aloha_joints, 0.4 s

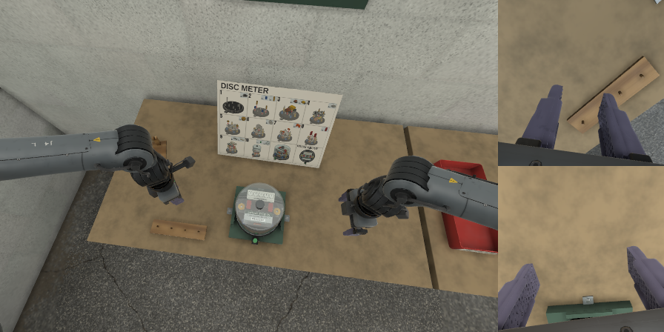R joints 93 52 -121 115 -63 -10 55, 393 -275 145, 0 0 -100, -100 -9 0, 94. L joints 92 50 -120 114 -64 -10 -84, 395 266 145, 0 0 -100, -82 -57 0, 40. Torso joints 545. Base. Head 7 66. Camera 219 7 835, 40 5 -91, 12 -99 0
[1.608, 0.876, -2.092, 1.993, -1.109, -0.173, -1.465, 0.42, 1.624, 0.901, -2.118, 2.001, -1.092, -0.175, 0.958, 0.99, 0.545, 0.000, 0.000, 0.000, 0.123, 1.152]

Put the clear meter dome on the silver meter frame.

done
